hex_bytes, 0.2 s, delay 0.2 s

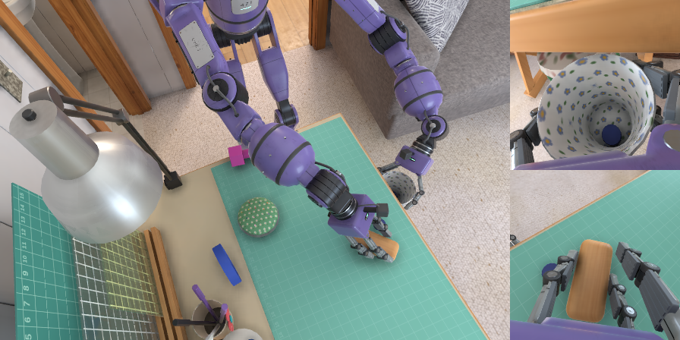R 210 904 261, 57 77 -29, -46 1 -89, 54. L 304 1067 454, -52 56 -64, -73 11 68, 108. Camera 1786, -11 87 48, 99 12 0

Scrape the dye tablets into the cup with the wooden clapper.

7FB7FD8058008007FFA797FE7FF7FE80180080059B
